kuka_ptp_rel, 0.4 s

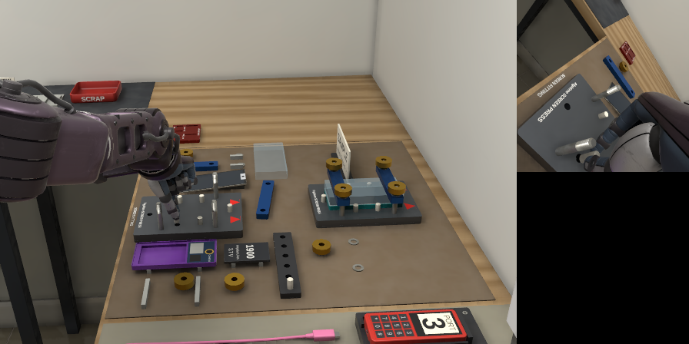R joints 96 74 -121 127 71 -30 -14, 400 -189 42, 19 -8 -98, 37 93 0, 0, tips 14 30 104, 14 46 106, 6 38 53, -9 36 47, -18 35 43. Torso joints 615. Base. Camera 190 -968 537, 36 80 -48, 91 -42 -2

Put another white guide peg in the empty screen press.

PTP_REL {A1 -0.41, A2 -0.50, A3 -0.26, A4 -0.95, A5 1.98, A6 0.65, A7 -1.33}
